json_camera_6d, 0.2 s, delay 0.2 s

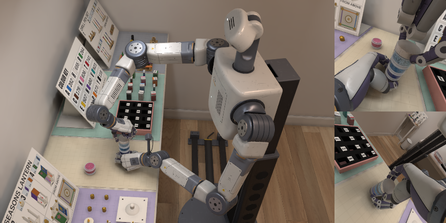R -194 115 1706, -3 73 69, 92 -25 31, 45, tips 15 16 125, 24 75 125, 7 76 126, -10 41 66, -21 39 60. L -197 199 1777, -33 -7 94, 92 -24 30, 43, tips 15 -16 124, 24 -74 125, 7 -75 125, -10 -43 56, -22 -42 51. Base. Camera 2192, 3 -73 -69
{"right": {"position": [-0.194, 0.115, 1.706], "rotation": [-0.394, -0.640, 0.660, 0.918, -0.251, 0.306], "gripper": 0.045, "thumb": [0.015, 0.016, 0.125], "index": [0.024, 0.075, 0.125], "middle": [0.007, 0.076, 0.126], "ring": [-0.010, 0.041, 0.066], "little": [-0.021, 0.039, 0.060]}, "left": {"position": [-0.197, 0.199, 1.777], "rotation": [-0.207, -0.967, -0.148, 0.922, -0.243, 0.301], "gripper": 0.043, "thumb": [0.015, -0.016, 0.124], "index": [0.024, -0.074, 0.125], "middle": [0.007, -0.075, 0.125], "ring": [-0.010, -0.043, 0.056], "little": [-0.022, -0.042, 0.051]}, "base": [0.000, 0.000, 0.000]}

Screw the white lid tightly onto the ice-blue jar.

{"right": {"position": [-0.195, 0.118, 1.708], "rotation": [-0.019, -0.688, 0.725, 0.999, 0.012, 0.038], "gripper": 0.027, "thumb": [0.018, 0.051, 0.114], "index": [0.022, 0.060, 0.122], "middle": [0.005, 0.061, 0.120], "ring": [-0.010, 0.041, 0.061], "little": [-0.020, 0.039, 0.056]}, "left": {"position": [-0.196, 0.199, 1.777], "rotation": [-0.206, -0.967, -0.148, 0.922, -0.243, 0.301], "gripper": 0.028, "thumb": [0.019, -0.051, 0.114], "index": [0.022, -0.056, 0.121], "middle": [0.006, -0.058, 0.120], "ring": [-0.010, -0.043, 0.056], "little": [-0.022, -0.042, 0.051]}, "base": [0.000, 0.000, 0.000]}
